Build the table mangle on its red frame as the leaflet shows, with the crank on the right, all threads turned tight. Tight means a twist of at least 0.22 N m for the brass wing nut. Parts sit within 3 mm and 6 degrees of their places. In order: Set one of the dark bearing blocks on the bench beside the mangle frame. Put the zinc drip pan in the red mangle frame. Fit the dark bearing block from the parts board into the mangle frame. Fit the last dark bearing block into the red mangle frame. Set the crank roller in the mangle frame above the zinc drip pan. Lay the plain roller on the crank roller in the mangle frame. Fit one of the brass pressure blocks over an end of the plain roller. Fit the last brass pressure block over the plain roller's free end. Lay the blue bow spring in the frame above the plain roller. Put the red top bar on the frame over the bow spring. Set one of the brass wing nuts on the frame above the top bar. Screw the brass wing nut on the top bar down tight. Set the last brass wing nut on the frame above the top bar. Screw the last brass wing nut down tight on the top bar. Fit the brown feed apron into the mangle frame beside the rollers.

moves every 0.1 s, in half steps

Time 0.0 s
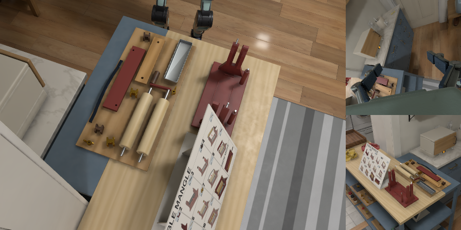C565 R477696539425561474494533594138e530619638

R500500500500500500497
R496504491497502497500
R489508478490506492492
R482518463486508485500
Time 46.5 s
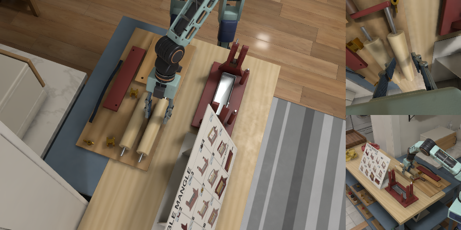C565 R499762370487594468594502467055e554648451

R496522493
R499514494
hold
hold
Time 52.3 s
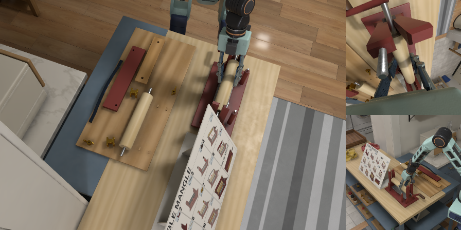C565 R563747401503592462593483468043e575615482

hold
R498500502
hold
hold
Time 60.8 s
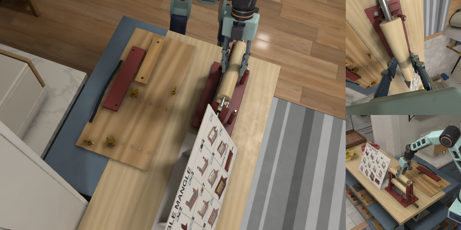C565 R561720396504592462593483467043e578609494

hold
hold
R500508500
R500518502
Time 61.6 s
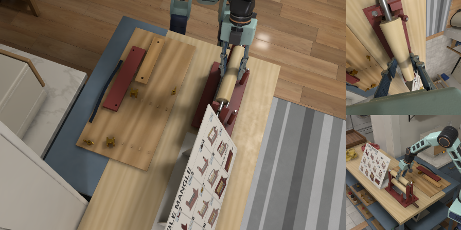C565 R561727396504593462593483467043e578611490

R500546500
R498540502
R498526502
R500516502
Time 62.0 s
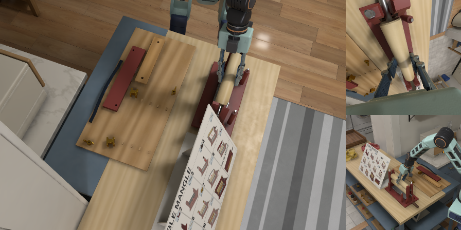C565 R561737396504592462593483467043e577613485

hold
R500500500
hold
hold
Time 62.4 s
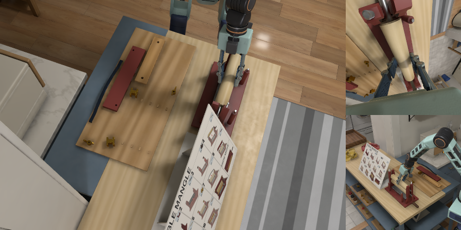C565 R561737396504592462593483467043e577614485

R500502500500500500511
hold
hold
hold
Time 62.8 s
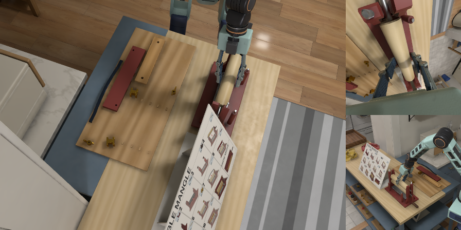C565 R561738396504592462593483467054e577614484

hold
hold
R500482500
R498464498
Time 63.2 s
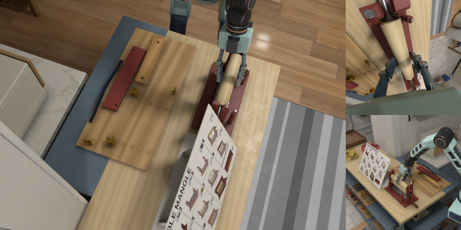C565 R561736396504592462593483467054e577613485

R482448494498496500500e501486524
R462442488497494503500
R433464476495492505500
R407496467495490507500
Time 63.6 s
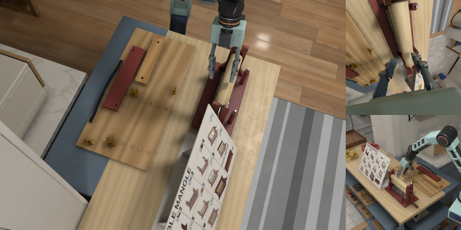C565 R550726392503591460595485472054e575611488

R398516463498490509500
R398524465503490512500
R402526466505490515500
R400528465508492519500
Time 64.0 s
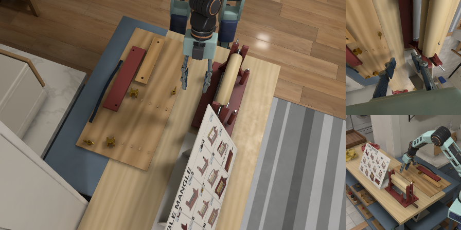C565 R530730385498592462598493479054e567618476

R400532465508492519500
R402532464506492517500e473552444
R402532466501490512500e461548451
R400534465496490509500
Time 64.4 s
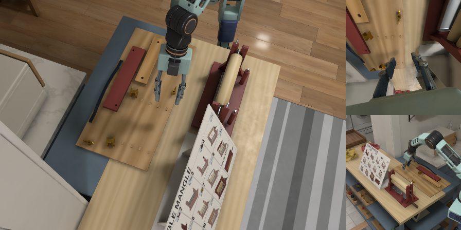C565 R505738376490593466599506487054e560629463

R402536464486488503500
R406536464479486498500
R404534464472486494500
R407534461467486491500
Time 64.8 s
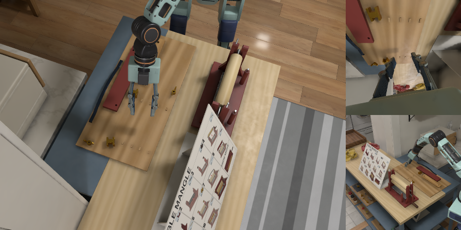C565 R487746370495589454600504496054e538638460

R407532461465486489500
R409532461465486491500e372572522
R410532463470488496500e397586515
R422532464478490501500e426590506
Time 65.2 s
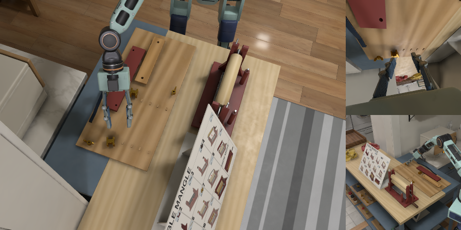C565 R465755361506576435600498507054e512653463

R442528470484494502500
R465522479490496502500
R487508488
R497502495
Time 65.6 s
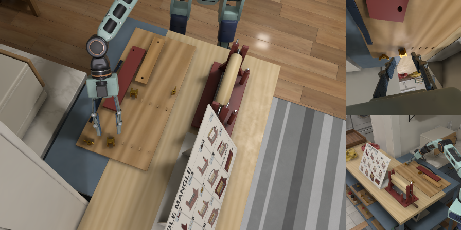C565 R458759357507572431599500511054e504666463

hold
hold
R502512489500502500491
R504526481
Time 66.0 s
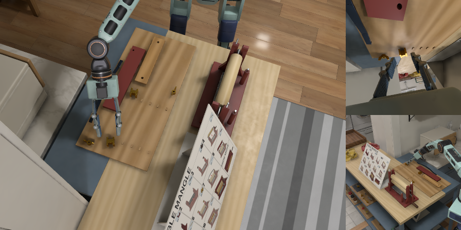C565 R458761355507572431600500510047e505668462

R505532476
R501526477
R502518481
R501514485
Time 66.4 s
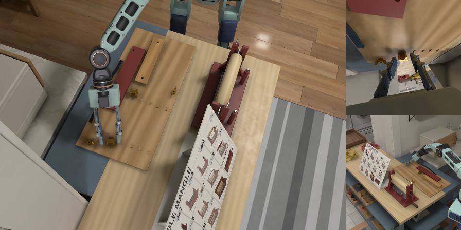C565 R459766351507572431600500510045e505677460

R500506492
hold
hold
R500500500500502500470
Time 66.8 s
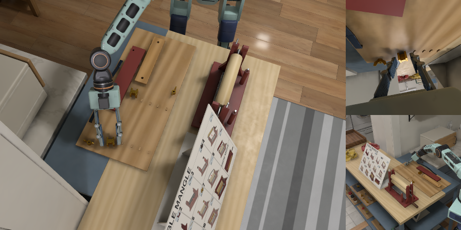C565 R459766350507572431600500509045e506678459

hold
R500500500500500500500
hold
hold
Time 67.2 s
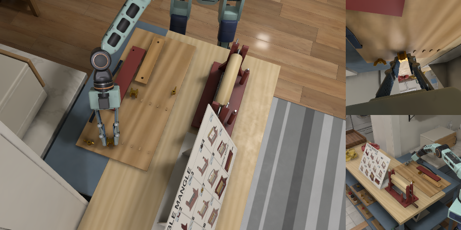C565 R459766350506572431600500509026e506678459

hold
hold
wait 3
R498502502
hold
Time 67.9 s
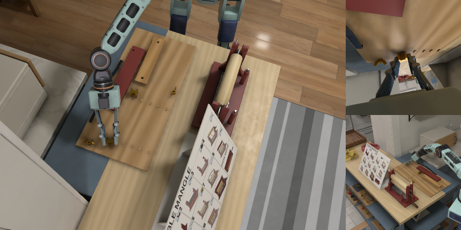C565 R459766350506572431600500509026e506678459

hold
hold
R503488503
R506474509500502500500
R523468530502506502500
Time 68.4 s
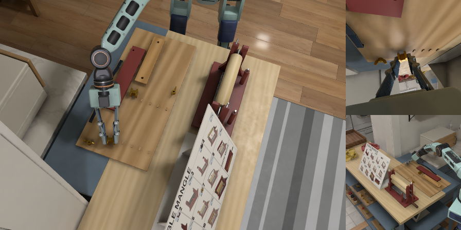C565 R459765351506572431600500509026e506674460

R543474556505510503500
R558480575511514504500
R562486587519514504500
R565490588515514503500e538404531
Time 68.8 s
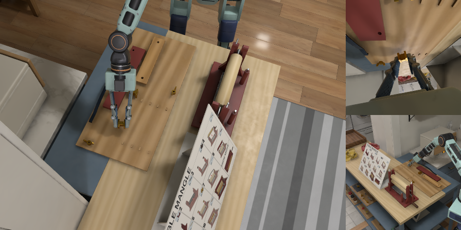C565 R469760364498576434600503499026e511648466

R564492586506514501500
R548496567502510498500e467454563
R530500544499504496500e473478543
R527508531497500497500e513484503
